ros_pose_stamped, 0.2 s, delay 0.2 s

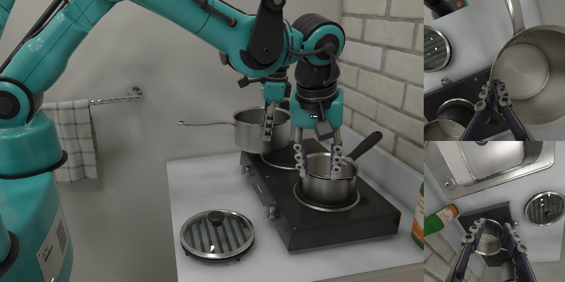R 652 -97 233, 18 19 -97, -86 50 -6, 42. L 652 224 178, -9 7 -99, 17 98 6, 3. Camera 370 -642 550, 13 91 -39, 98 -17 -6
right_pose: {position: {x: 0.6521, y: -0.0969, z: 0.2335}, orientation: {x: -0.497, y: 0.858, z: 0.038, w: 0.125}}
right_gripper: {position: 0.0420}
left_pose: {position: {x: 0.6524, y: 0.2242, z: 0.1783}, orientation: {x: -0.084, y: -0.995, z: -0.032, w: 0.050}}
left_gripper: {position: 0.0035}

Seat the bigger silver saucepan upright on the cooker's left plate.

right_pose: {position: {x: 0.6518, y: -0.0970, z: 0.2337}, orientation: {x: -0.497, y: 0.858, z: 0.038, w: 0.125}}
left_pose: {position: {x: 0.7302, y: 0.1980, z: 0.1665}, orientation: {x: -0.088, y: -0.994, z: -0.042, w: 0.048}}
left_gripper: {position: 0.0000}
